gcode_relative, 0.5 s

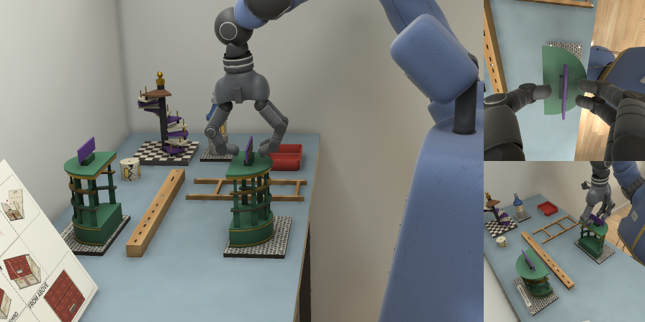R 470 84 993, -6 -5 -100, -91 -41 8, 40, tips 0 -32 159, 15 31 160, -15 30 160. Base. Camera -379 1403 1543, 52 -79 -34, -84 -54 -4

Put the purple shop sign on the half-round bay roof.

G91 G1 X-0.3 Y0.4 Z62.3 A0.0 B0.0 C0.0 S39.7
